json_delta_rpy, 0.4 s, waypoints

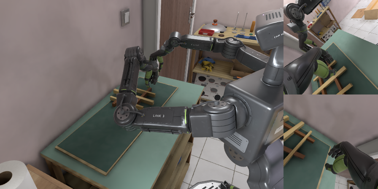R 665 12 118, -2 1 -100, 92 39 -1, 30, tips 16 25 124, 21 70 125, 4 70 125, -12 70 122, -27 72 110. L 507 157 140, 1 -1 -100, -30 95 -1, 29, tips 15 -25 125, 21 -69 126, 4 -69 125, -13 -70 121, -28 -72 109. Base. Camera -265 699 703, 70 -44 -56, -54 -84 -1

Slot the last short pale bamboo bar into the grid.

{"done": true}
